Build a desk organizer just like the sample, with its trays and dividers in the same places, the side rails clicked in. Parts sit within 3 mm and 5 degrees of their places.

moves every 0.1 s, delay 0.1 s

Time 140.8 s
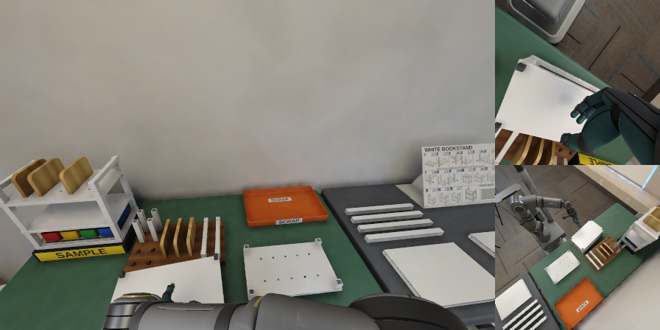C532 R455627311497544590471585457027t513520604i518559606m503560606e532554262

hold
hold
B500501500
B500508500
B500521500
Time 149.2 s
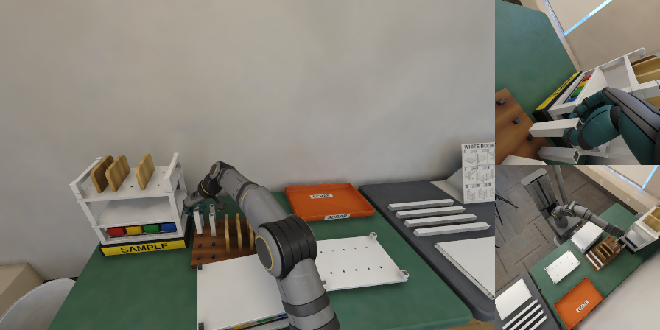C531 R454631381497597526401500487013t513526604i518551605m503552605e515577307

R515470436500496500500
R516473435500496500500
R517476434500496500500
R517479435499496500500
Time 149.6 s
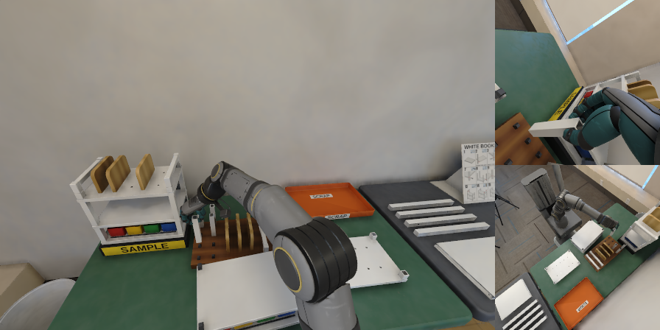C531 R458622363496596526401500483013t513526604i518551605m503552605e521563292

R515485440
R513490449499497500500
R509495465
R506497480
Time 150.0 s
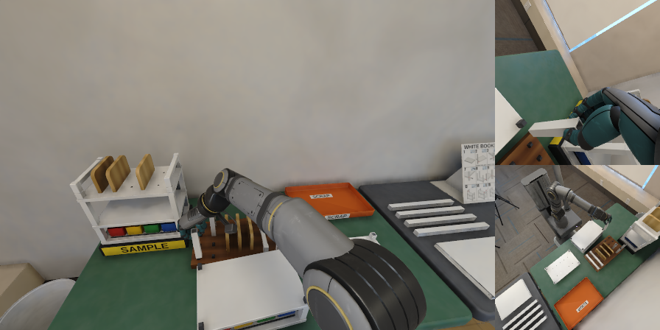C531 R462617346494596526402500480013t513526604i518551605m503552605e527556277

hold
hold
hold
hold
R501500500
